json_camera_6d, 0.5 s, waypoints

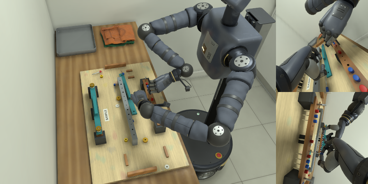R 60 -21 1378, -73 9 68, -51 59 -63, 1, tips 18 35 106, 19 57 108, 6 45 63, -10 43 56, -22 42 50. L 11 55 1337, -12 36 92, 22 92 -33, 9, tips 17 -30 107, 18 -64 108, 6 -43 74, -10 -40 66, -21 -40 59. Base. Camera 1143, 1 -67 -75
{"right": {"position": [0.060, -0.021, 1.378], "rotation": [0.452, 0.804, 0.386, -0.512, 0.588, -0.627], "gripper": 0.001, "thumb": [0.018, 0.035, 0.106], "index": [0.019, 0.057, 0.108], "middle": [0.006, 0.045, 0.063], "ring": [-0.010, 0.043, 0.056], "little": [-0.022, 0.042, 0.050]}, "left": {"position": [0.011, 0.055, 1.337], "rotation": [0.967, -0.168, 0.191, 0.225, 0.917, -0.330], "gripper": 0.009, "thumb": [0.017, -0.030, 0.107], "index": [0.018, -0.064, 0.108], "middle": [0.006, -0.043, 0.074], "ring": [-0.010, -0.040, 0.066], "little": [-0.021, -0.040, 0.059]}, "base": [0.000, 0.000, 0.000]}

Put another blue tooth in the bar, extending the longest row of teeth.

{"right": {"position": [0.060, -0.010, 1.391], "rotation": [0.452, 0.805, 0.385, -0.512, 0.587, -0.627], "gripper": 0.000, "thumb": [0.018, 0.040, 0.104], "index": [0.019, 0.052, 0.106], "middle": [0.006, 0.045, 0.063], "ring": [-0.010, 0.043, 0.056], "little": [-0.022, 0.042, 0.050]}, "left": {"position": [0.011, 0.055, 1.337], "rotation": [0.967, -0.168, 0.191, 0.225, 0.917, -0.330], "gripper": 0.009, "thumb": [0.017, -0.030, 0.107], "index": [0.018, -0.064, 0.108], "middle": [0.006, -0.043, 0.074], "ring": [-0.010, -0.040, 0.066], "little": [-0.021, -0.040, 0.060]}, "base": [0.000, 0.000, 0.000]}
